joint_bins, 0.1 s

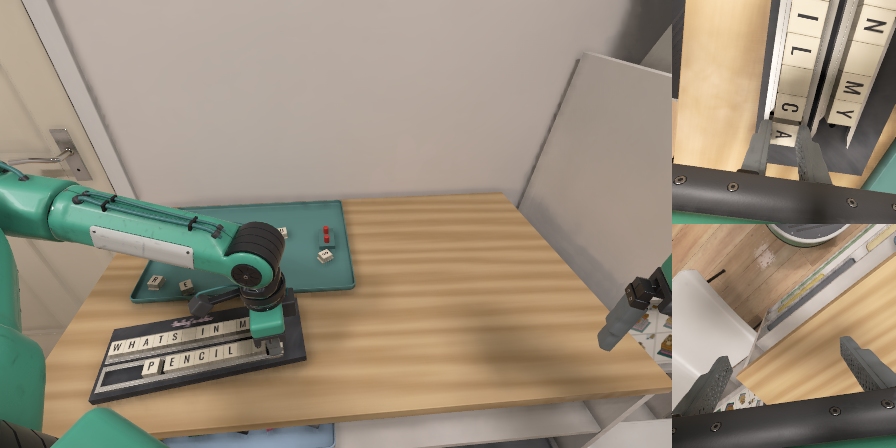R joints 107 52 -89 123 -73 97 -108, 454 -212 230, 0 0 -100, 0 100 0, 110. L joints 99 67 -113 137 81 -77 18, 387 276 40, 1 0 -100, 79 61 0, 25. Torso joints 592. Base. Head 25 38. Camera 133 36 556, 72 33 -61, 42 -91 0

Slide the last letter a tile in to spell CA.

128 128 128 128 128 128 128 255 129 134 128 130 128 127 125 0 128 128 128 128 128 128
